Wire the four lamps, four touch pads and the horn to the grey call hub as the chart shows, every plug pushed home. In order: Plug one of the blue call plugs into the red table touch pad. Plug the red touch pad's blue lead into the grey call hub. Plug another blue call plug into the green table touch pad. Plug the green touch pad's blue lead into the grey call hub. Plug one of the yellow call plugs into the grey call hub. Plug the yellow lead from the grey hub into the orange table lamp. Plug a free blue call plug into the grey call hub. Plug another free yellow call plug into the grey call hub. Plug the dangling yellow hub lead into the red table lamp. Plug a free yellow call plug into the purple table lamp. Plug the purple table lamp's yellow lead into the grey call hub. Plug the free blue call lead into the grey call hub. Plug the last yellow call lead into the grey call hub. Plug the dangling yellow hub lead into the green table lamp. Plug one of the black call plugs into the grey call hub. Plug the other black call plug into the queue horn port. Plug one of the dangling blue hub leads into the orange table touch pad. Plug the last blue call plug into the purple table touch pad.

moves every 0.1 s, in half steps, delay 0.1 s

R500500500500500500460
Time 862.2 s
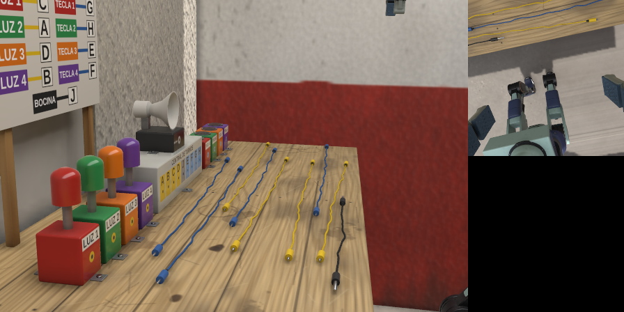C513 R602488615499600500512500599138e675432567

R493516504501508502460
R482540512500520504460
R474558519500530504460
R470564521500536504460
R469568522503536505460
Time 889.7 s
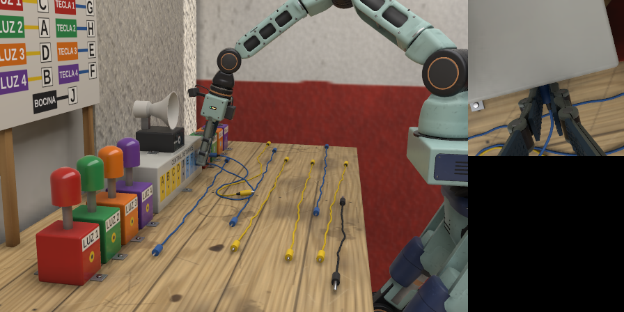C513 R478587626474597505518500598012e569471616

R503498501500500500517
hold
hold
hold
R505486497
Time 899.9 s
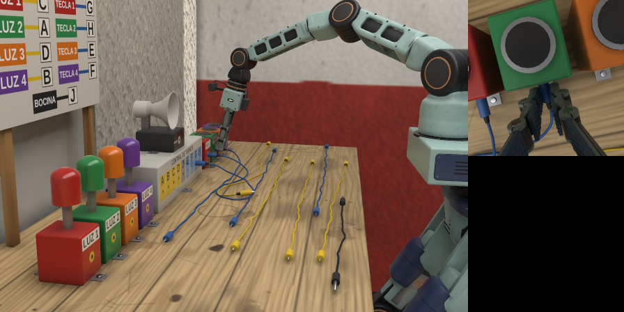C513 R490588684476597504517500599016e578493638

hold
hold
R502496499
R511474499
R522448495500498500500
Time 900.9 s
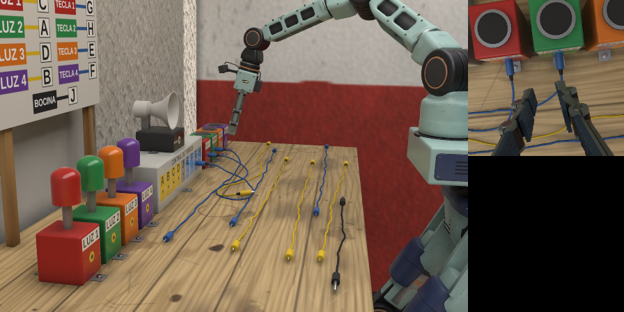C513 R499573673475597501502500600029e590477637

R485500397500474500500
R483502398498474501500
R483502398497474499500
R482502396499474498500e489488483
R482500396500474500500
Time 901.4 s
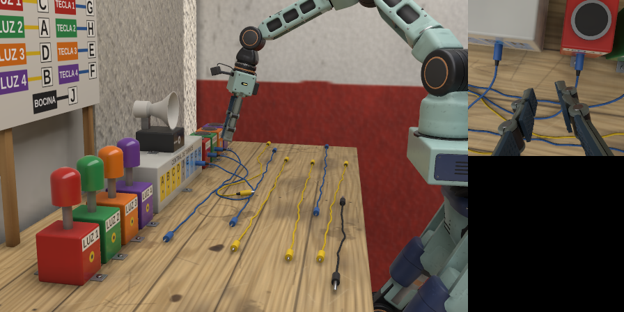C513 R494573642476597494476500597029e589468629

R483500398500474500500
R483502398498474501500
R482502396498474501500
R483500398500474500500
R482500396500474500500
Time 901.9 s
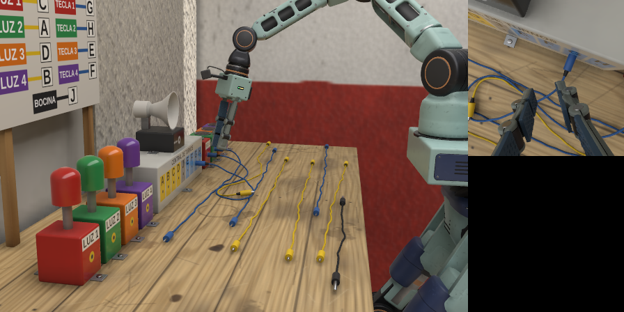C513 R489573614478597489453499588029e583465623

R483502398497474499500e470508482
R483502398497474499500e468510483
R481502399500474500500e465510478
R480502397500474500500
R481502394498474501500
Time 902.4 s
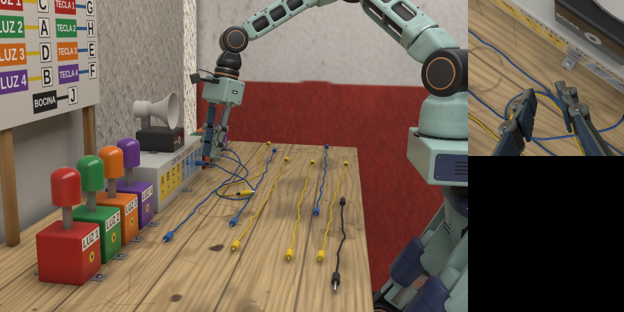C513 R484574586482597484433500574029e574467616

R483500398498476501500
R483500398498476501500
R481502399500474500500
R479502395500474500500e453524464
R481502394498474501500
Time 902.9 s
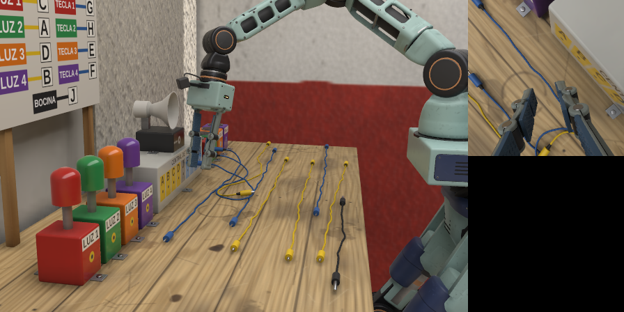C513 R479575558486597479417500556029e562472606

R483500398498476501500
R482502396499474503500
R481504399501474502500
R480506397498474501500
R481510399498476501500
